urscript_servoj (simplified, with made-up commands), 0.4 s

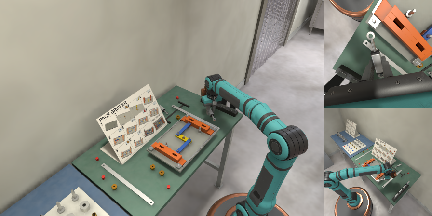R joints 28 -7 106 -1 81 9, 514 -250 120, -1 -1 -100, 61 79 -2, 21. Base. Camera -21 850 1130, 50 -59 -63, -77 -63 -2
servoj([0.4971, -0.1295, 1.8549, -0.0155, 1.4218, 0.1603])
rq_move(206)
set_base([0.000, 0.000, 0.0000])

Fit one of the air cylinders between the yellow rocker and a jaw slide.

servoj([0.2896, -0.2223, 1.9186, 0.0012, 1.4500, 0.9678])
rq_move(235)
set_base([0.000, 0.000, -0.0001])
